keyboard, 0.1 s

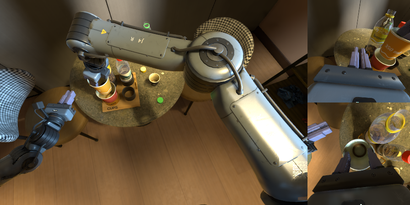R -237 521 313, -29 95 13, 39 -1 92, 52. L -375 572 262, 7 30 95, 100 0 -7, 8. Base. Camera 1541, 0 93 36, 100 0 0

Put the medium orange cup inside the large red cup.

R> f6 z2
